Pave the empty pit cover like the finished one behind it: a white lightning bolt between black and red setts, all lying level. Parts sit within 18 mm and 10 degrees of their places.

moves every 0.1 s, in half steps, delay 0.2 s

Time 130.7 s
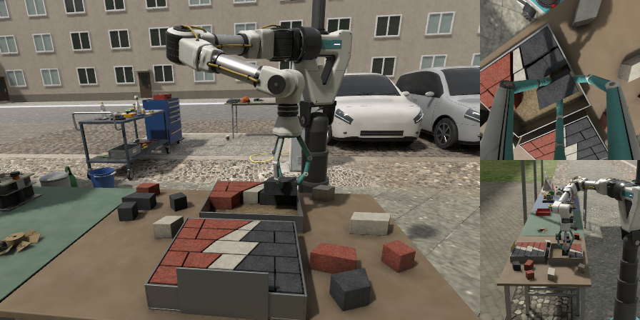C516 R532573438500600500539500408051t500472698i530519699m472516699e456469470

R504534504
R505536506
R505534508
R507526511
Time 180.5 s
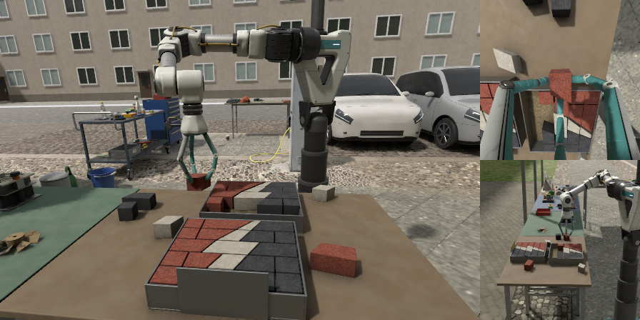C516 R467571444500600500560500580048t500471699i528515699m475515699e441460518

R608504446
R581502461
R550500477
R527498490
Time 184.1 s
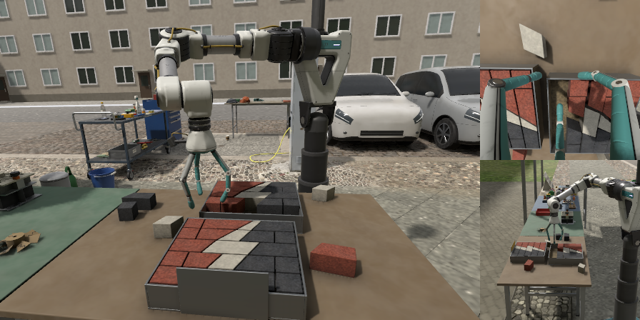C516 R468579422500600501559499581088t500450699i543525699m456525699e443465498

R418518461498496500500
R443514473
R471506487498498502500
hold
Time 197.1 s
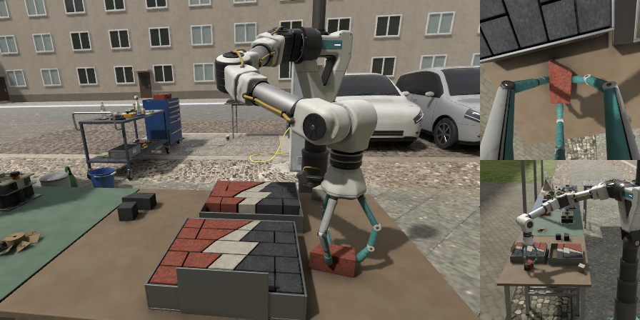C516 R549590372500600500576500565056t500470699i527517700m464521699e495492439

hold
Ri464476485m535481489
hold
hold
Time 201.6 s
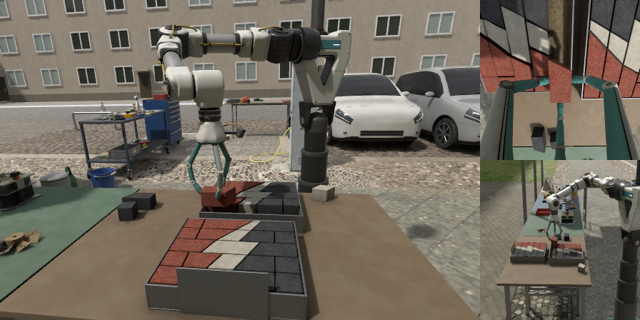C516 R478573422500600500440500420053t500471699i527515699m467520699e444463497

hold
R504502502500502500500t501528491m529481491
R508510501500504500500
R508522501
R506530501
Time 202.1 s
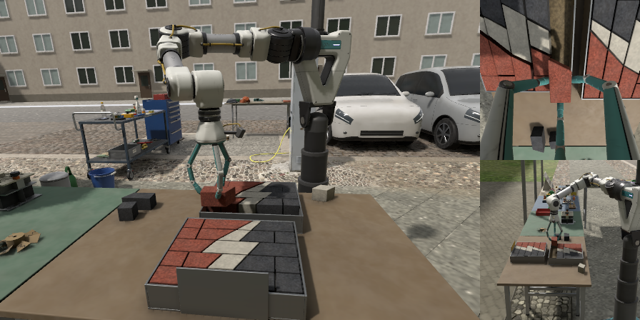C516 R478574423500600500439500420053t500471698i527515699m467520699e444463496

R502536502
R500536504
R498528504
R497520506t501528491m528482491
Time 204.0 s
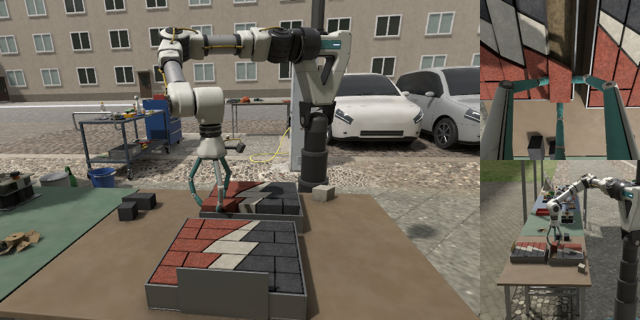C516 R478583423500600501439501421053t500471698i527515699m467519699e445465493

R502498502t501514497i481485494m514492497
Rt500501500i499500500m500500501
Rt500499500i501500500m499500500
Rt500499500i501501500m499500500
R502496502t500498500i502501500m499501499
R502490502t500498500i503501500m498501500
R494480505t500489500i511506500m494504500
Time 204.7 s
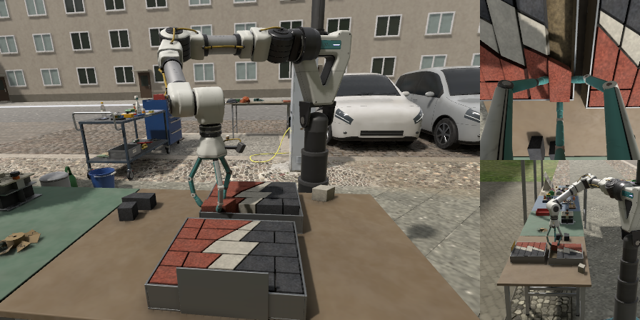C516 R478583423500600500439500421057t500468699i528516699m465520699e445465493

R481470508498502500500i509505500m496503500
R453470512498506500500m498501500
R419476517500512500500m501499500
R384486522500518502500t500499501m503498500e486486547
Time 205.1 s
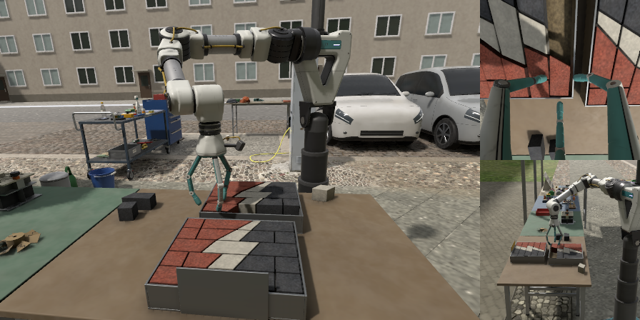C516 R476581423500600500438500421074t500458699i537521699m460523699e444464495

R354492527500522500500e488488551
R336496531500524500500e490488549
R324496534500524500500e493488537
R322498534500524502500e496492524
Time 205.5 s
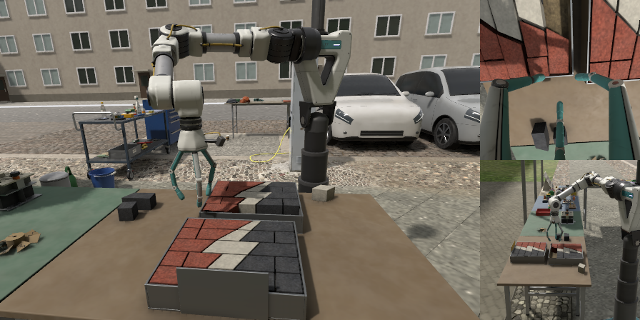C516 R461579425500600500432500426074t500457699i537521699m462522699e443461501

R322502534500526502500e497504514
R330508533498524502500e500510498
R344516530498524500500e502518480
R372518523498518502500e504520472
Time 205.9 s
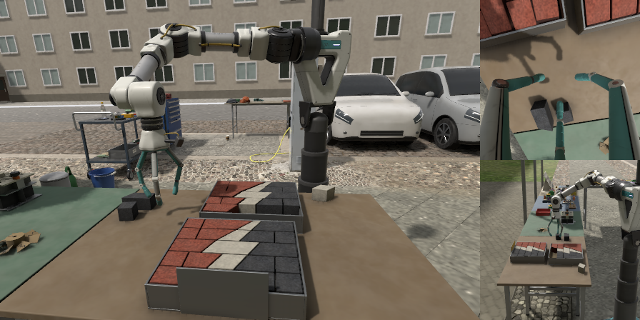C516 R430579431500600501422501437074t500457700i537521699m463521699e442460507

R405516518500514502500e503524470
R441508511
R470502507
R490498503498502502500
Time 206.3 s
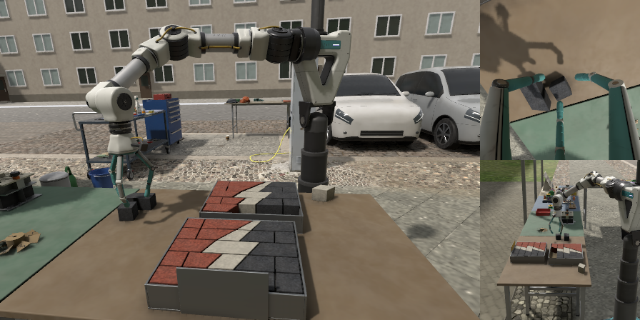C516 R409582434500600500416501446074t500457700i537521699m463521699e442462504

hold
hold
hold
R504516504t500503500i498499500m502499500
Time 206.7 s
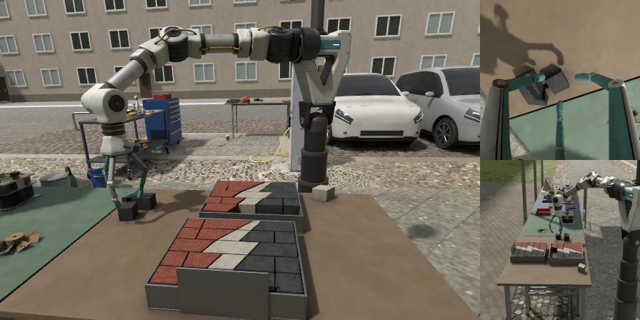C516 R406583434500600500415500447074t500457700i537521699m463521699e442463504

R506532501t500505500i496498500m504498500
R506540501t500505500
R504534500t500505500i496498500m504498500
R506520501t500505500i496498500m504498500
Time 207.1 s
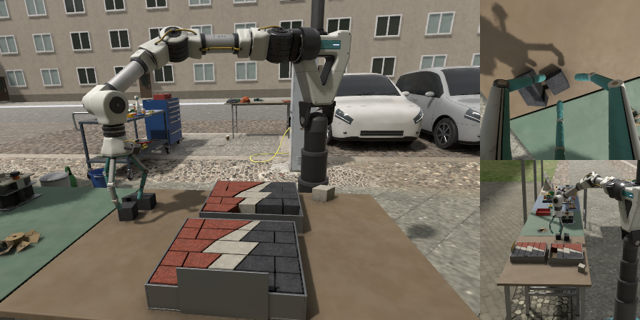C516 R406586434500600500415500447068t500460700i535520699m465520699e442464502

R504508502500500500500t500505500i496498500m504498500
Rt500505500i496498500m504498500
R504498504t500505500i496498500m504498500
Rt500501500i496498500m504498500
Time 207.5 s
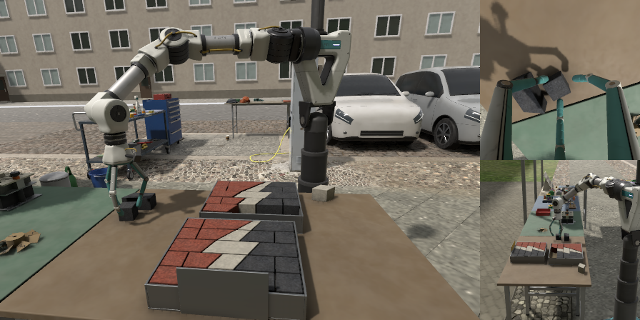C516 R407590434500600500415500447057t500466700i531518699m469518699e443465500

Ri496498500m504498500
Rt500499500i496497500m499500500
Ri496497500
Ri496497500
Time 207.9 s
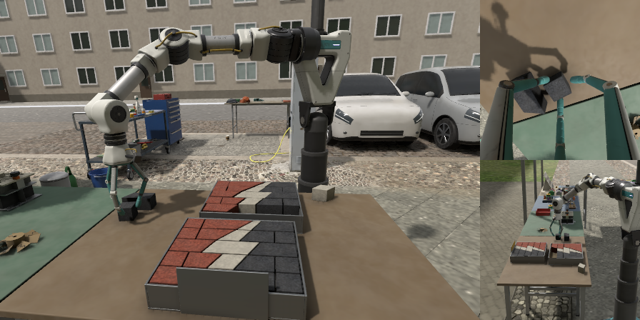C516 R407590434500600500415500447051t500467700i526515699m473517699e443465500

Ri496498500
Ri496498500
Ri496498500
Ri496498500
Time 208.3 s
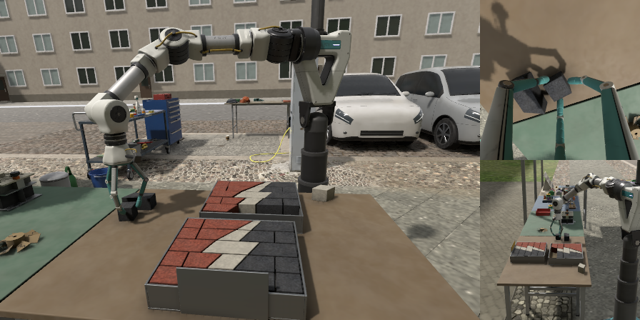C516 R407590434500600500415500447048t500467700i522512699m471517699e443465500

Ri496498500
Rt500505499i495497499m505497499
Rt500511497i489493496m513492497
Rt500517496i482490493m520488495
Rt500516496i481489493
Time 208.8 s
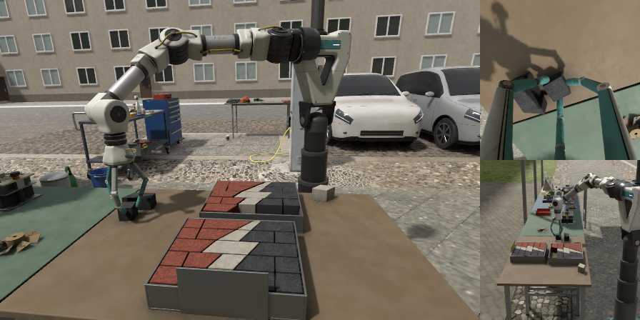C516 R407590434500600500415500447044t500468700i517510700m472517699e443465500

Ri482490493m518488494
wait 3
R504492504
hold
hold
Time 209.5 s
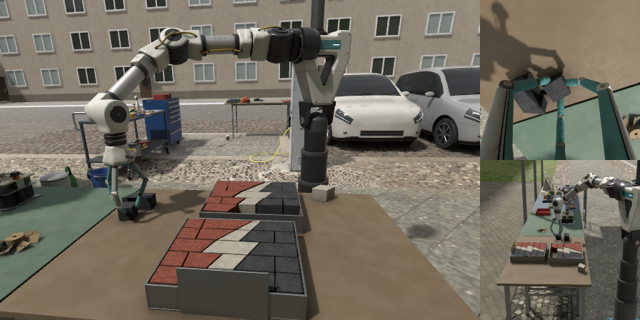C516 R407590434500600500415500447040t500470699i516509699m474516699e443465500

hold
R504490504
R504482504
R504470504
R504456504
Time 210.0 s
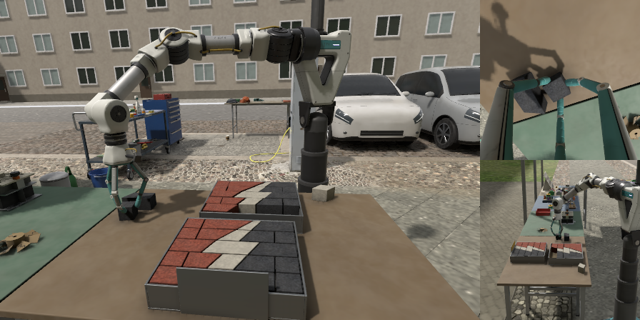C516 R407589434500600500415500447040t500470699i516509699m474516699e443465501

R506428501
R512408501
R528404498500502500500
R554418495
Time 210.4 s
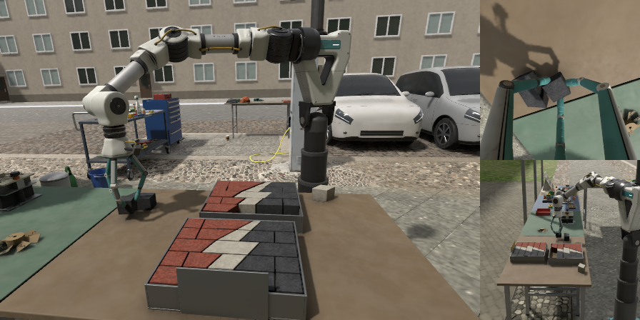C516 R407583434500600500415500447040t500470699i516509699m474516699e442463504

R589446490502504500500i483491493m518487494
R621470483502504500500
R649486479502506500500e500502500
R662492476500506500500e501504490
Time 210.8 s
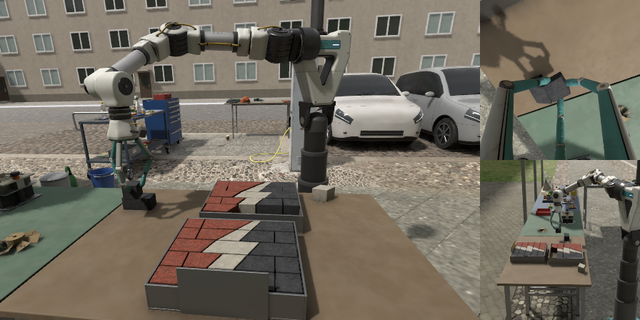C516 R418571433500600500415500448040t500470699i516509698m473516699e441457510

R670494473500506498500e502512478
R670496475500506498500
R672496475500506498500
R672496475500506500500
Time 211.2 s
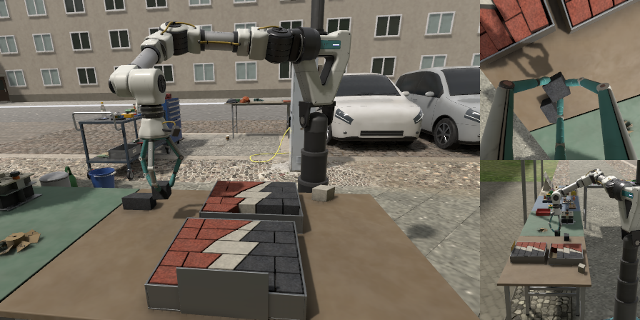C516 R440571429499600500413500451040t500470699i515509698m473516699e441457510

R672496475500506500500
R672496475500506498500
R670496475500506498500
R670496475500506498500
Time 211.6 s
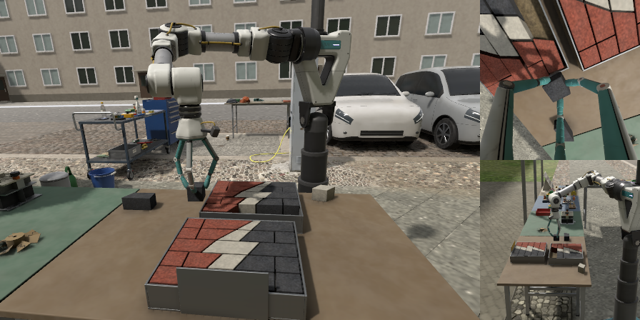C516 R471571424499600500411500454040t500470699i515509698m473516699e443461500

R670494475500506500500
R672494475500506500500
R672496475500506500500
R669498477500506498500i484491494e555546395
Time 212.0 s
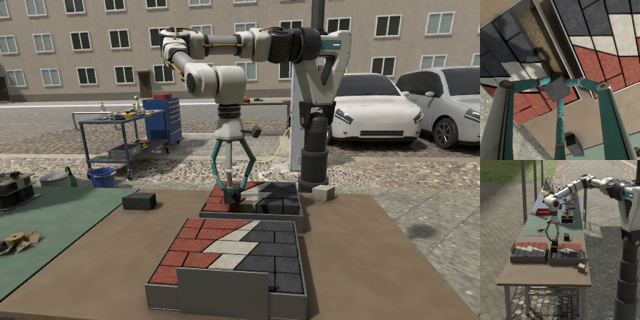C516 R494571420500600500410500456040t500470699i515509698m473516699e446466490

R659502478500506498500
R641504481500506500500
R609504486
R576504491
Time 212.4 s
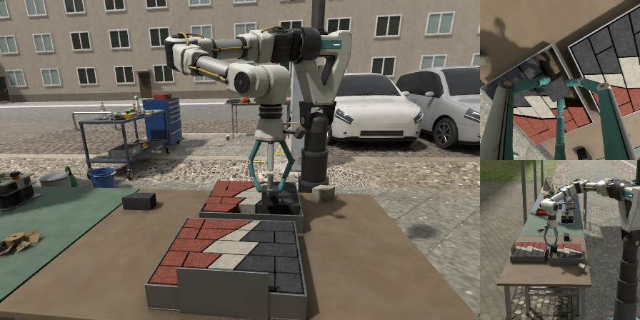C516 R523572415500600500408500460040t500470699i515509698m473516699e457475470

R542500496498502500500
hold
hold
hold
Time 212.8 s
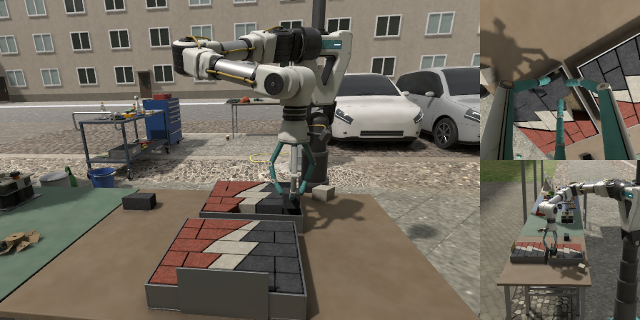C516 R532573414500600500408500461040t500470699i515509698m473516699e462478463

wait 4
R500498504
hold
Ri485490495m519487494
R500496502
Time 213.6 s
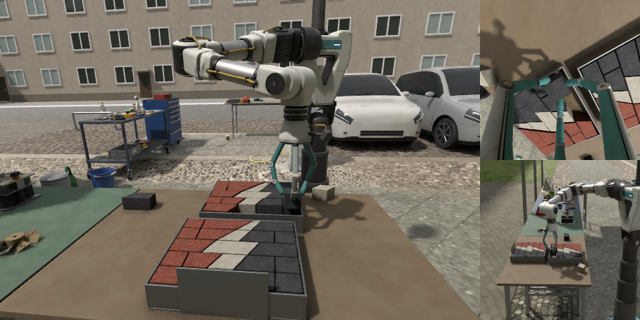C516 R532573414500600500408500461040t500470699i515509698m473516699e462478463

hold
hold
R498502502
R496510500500498500500
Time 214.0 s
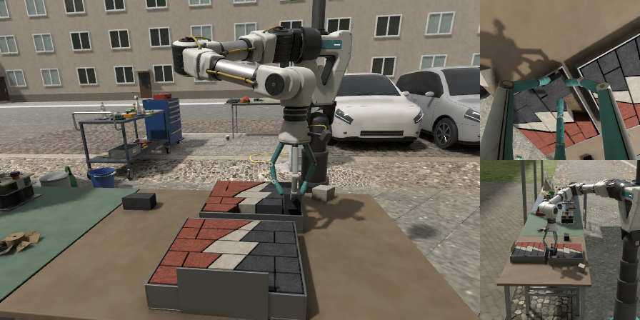C516 R532573414500600500408500461040t500470699i516509699m474516699e462478463

R496524500
R498532500
R502540502
R504540504
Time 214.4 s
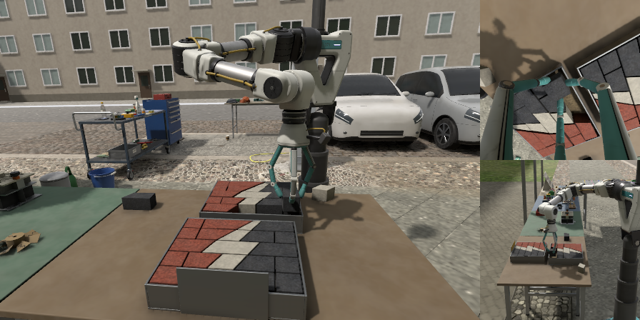C516 R531576414500600500408500460040t500470699i516509699m474516699e462479463

R507532505
R509524507
R508512505
hold
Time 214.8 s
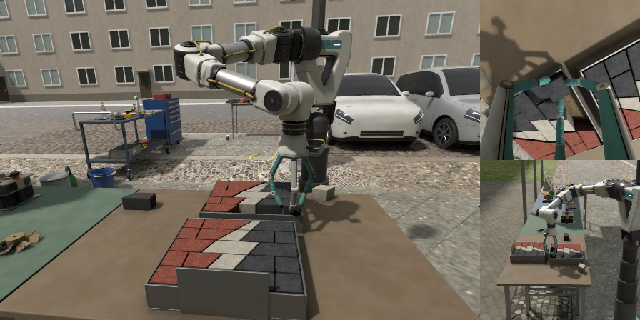C516 R532582414500600500408500460040t500470699i516509699m474516699e463481462

hold
Ri484491494m518486494
hold
hold
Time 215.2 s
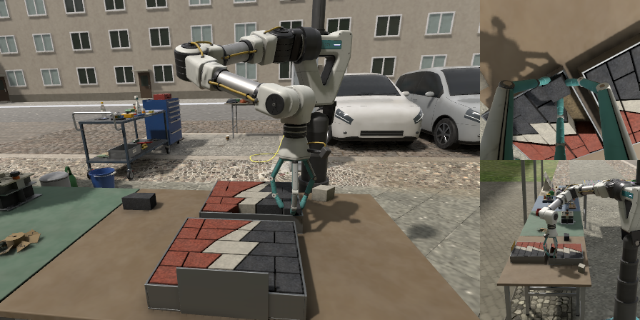C516 R532583414500600500408500460040t500470699i516509699m474516699e463482462

R502498504t500507498i492495497m509493497
Rt500499500i500499500m501500500
Ri501500500m499501500
Rt500498500i502501500m499501500
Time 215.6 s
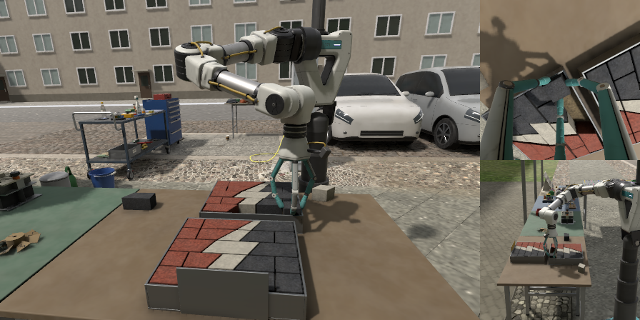C516 R532583414500600500408500460041t500470699i516510699m473516699e463482462

Rt500498500m498500500
R502496502t500497500i503502500m497501500
R500490502t500491500i511507500m493504500
R498484502t500485500i520511500m488506500
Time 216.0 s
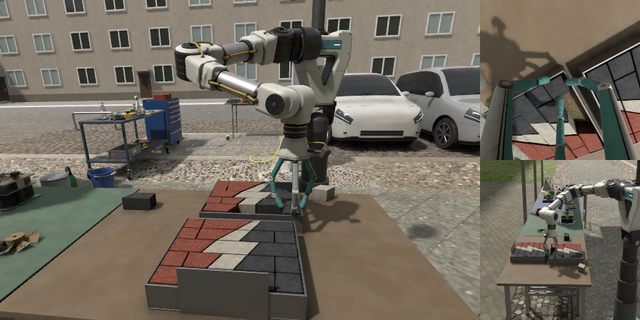C516 R533583414500600500408500460046t500467699i518510699m471518699e463482462

R487474507500504500500t500482500i524514500m485508500
R471470513500510500500t500483501i520511500m485508500
R438472524500522500500t500491501m491505500
R405482533500534500500t500498500m497502500
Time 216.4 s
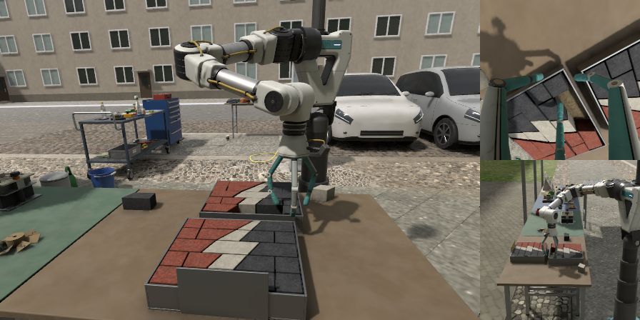C516 R531581415500600500408500462089t500448699i542524699m455526699e462481464

R372490546500548500500
R348494554500556500500t500501500m501499500
R334496557500560500500
R331496559500562500500
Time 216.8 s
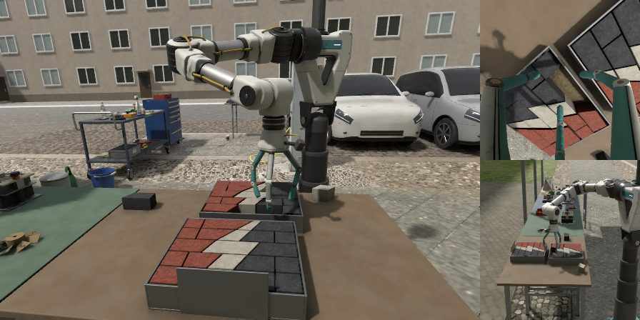C516 R513579420500600500401500483097t500446699i547527699m452528699e452474477

R329496559500562500500
R329496559500564500500e466440609
R329496559500564502500
R329496559500564502500
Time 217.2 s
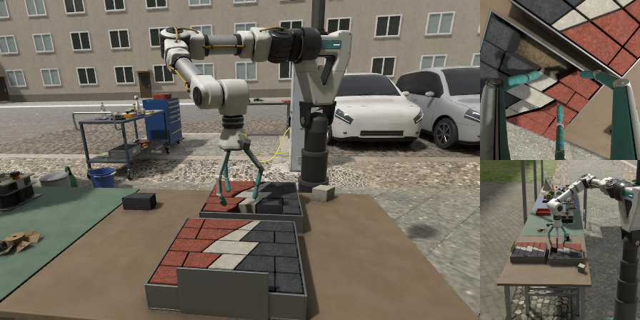C516 R486579429500600500401500517097t500445700i547527699m453527699e444463496

R329498559500562500500
R327496560500562500500
R327496560500562500500e496470565
R327496562500564502500e497484556
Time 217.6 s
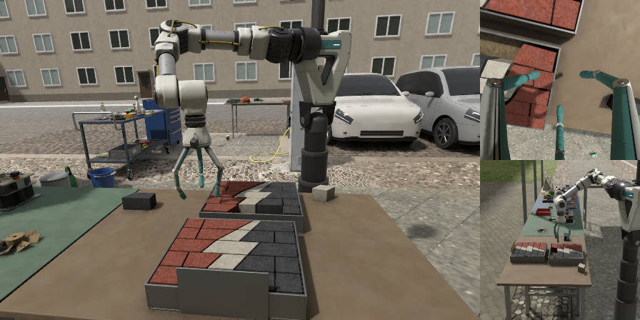C516 R462579437500600500411500546097t500445700i547527699m453527699e442457507

R329500559500564502500e498494544
R331506559500562502500
R342516554498558502500
R358520549498552502500
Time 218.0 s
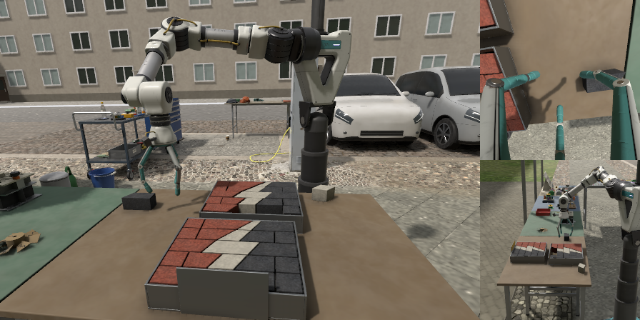C516 R431579447500600501436500577097t500445700i547527699m453527699e441452519

R393520538498540502500
R426516527500528502500
R459508516
hold
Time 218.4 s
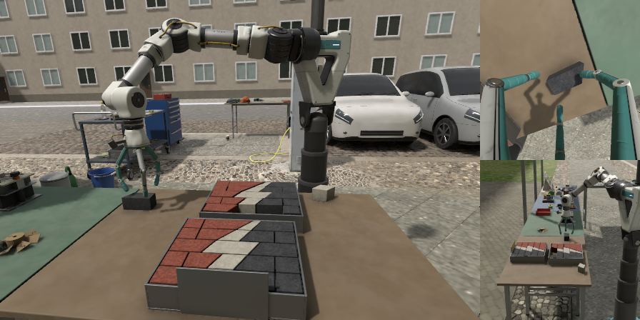C516 R412582453500600500455500589097t500445700i547527699m453527699e441453519

R496498502
hold
hold
hold
hold
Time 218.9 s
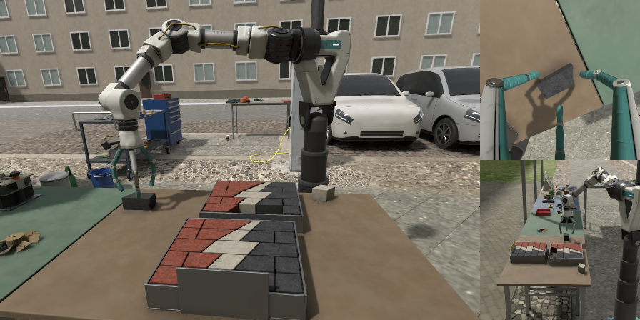C516 R408583454500600500459500591097t500445700i547527699m453527699e441454519

R506498499
R508498497
hold
hold
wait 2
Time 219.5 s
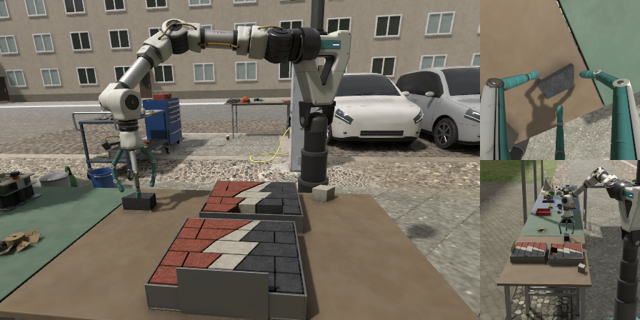C516 R409583454500600500459499591097t500445700i547527699m453527699e441454518

R502514502t500505500i495498500m505498500
R502532502500502500500
R502540500t500505500i495498500m505497500
R502534500t500505500i496497500m504497500
R502520502t500505500i496497500m504497500
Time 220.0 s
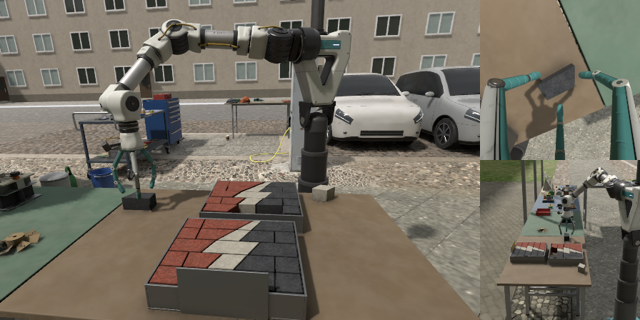C516 R409586454500600500459500591088t500450700i543525699m457525699e441456516

R502508502498500500500t500505500i496497500m504497500
Rt500505500i496498500m504498500
Rt500505500i496498500m504498500
Rt500505500i496498500m504498500
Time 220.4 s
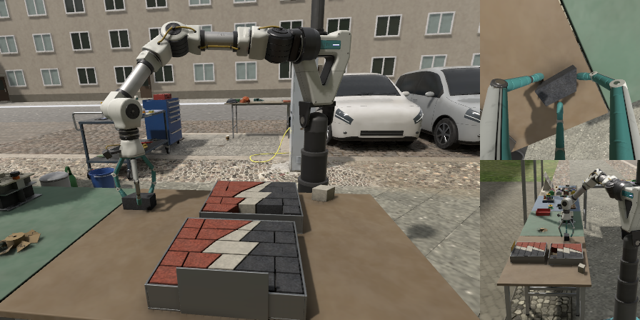C516 R409590454500600500460500591078t500455700i539523699m461523699e441457515

Rt500505500i501500500m504498500
Rt500505500i501500500m504498500
Rt500505500m504498500
Rt500505500m504498500
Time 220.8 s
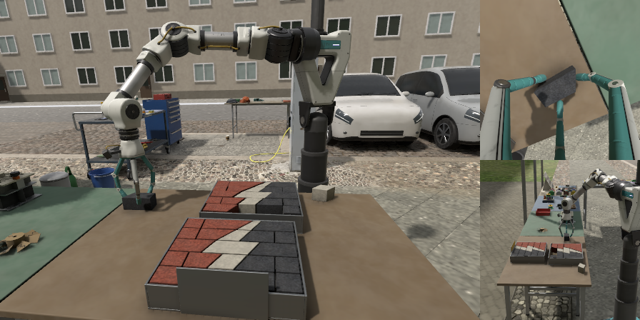C516 R408590454500600500460500591068t500462700i538522699m466520699e441457515

Rt500505500m504498500
Rt500505500m504498500
Rt500505500m504497500
Rt500505500m499500500
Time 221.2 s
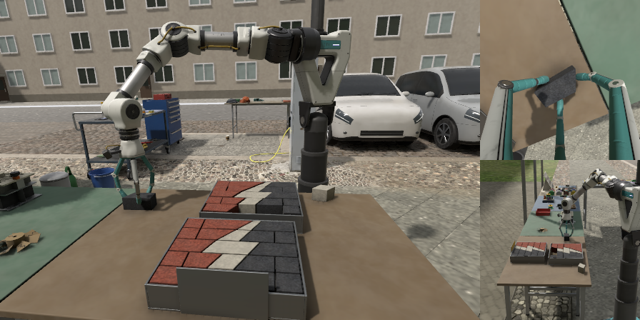C516 R409590454500600500460500591062t500467700i538522699m470518699e441457515

Rt500511497i486492498m513492497
Rt500522493i471483493m528483491
Rt500531489i459477487m540476484
Ri462478487
Ri463479488m537476484
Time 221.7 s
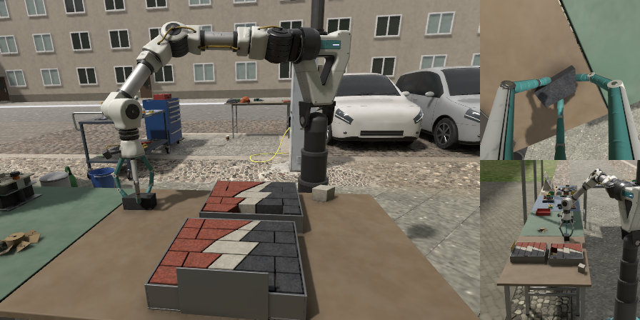C516 R408590454500600500460500591054t500472699i534520699m473517699e441457515

Rm535474485
hold
hold
hold
R505494506i465479489m535473485
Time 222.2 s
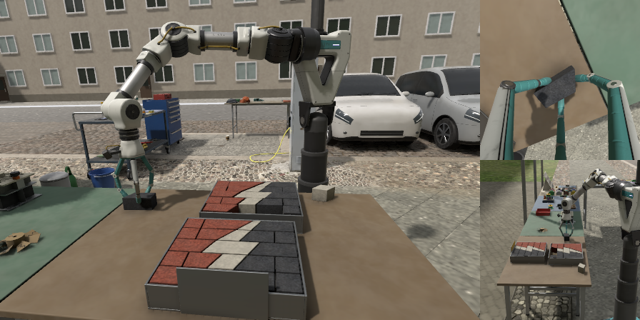C516 R409590454500600500460500591052t500473699i533520699m474518699e441457515

hold
hold
hold
Rm535472484
hold
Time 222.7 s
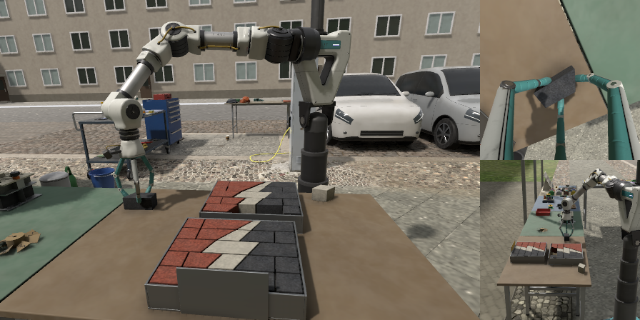C516 R409590454500600500460500591052t500472699i533520699m474517699e441457515

hold
R504488502
R504482502
R502470502
R504454502i467478489m534472484
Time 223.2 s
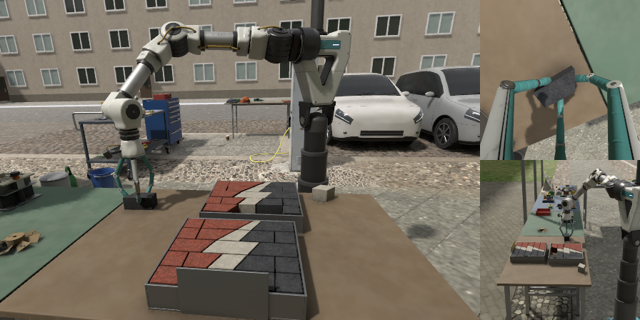C516 R409590454500600500460500591052t500472699i532520699m473517699e441457516

R506428501e500484524
R512404499e501476534
R526402494
R549416486
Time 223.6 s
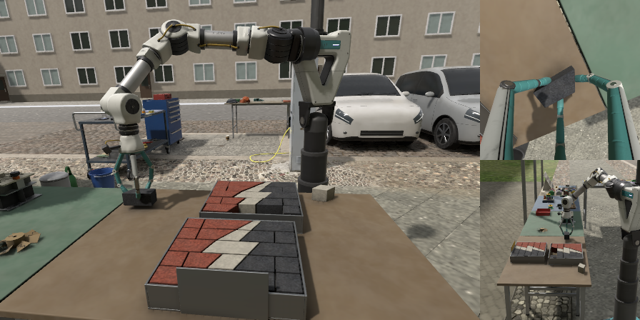C516 R409583454500600500459500591052t500472699i532520699m473516699e441453520

R584444472
R613468462
R638484454
R650492449502502498500e499510462
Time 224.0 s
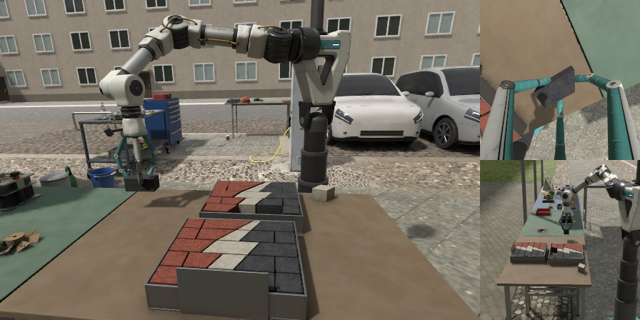C516 R414572452499600499460500591052t500472699i532520699m473516699e442449523

R658494446i468478489m534471484e498518454
R660494444e498528450
R660494446
R660494446
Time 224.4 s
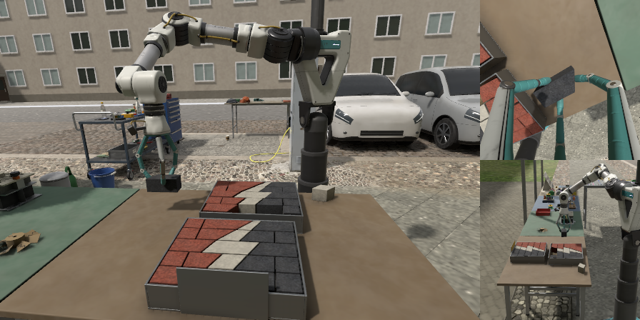C516 R440571443500600500460500592052t500472699i532519699m473516699e442448517

R658494446500502498500
R660494446i469479490
R658494448
R660494448
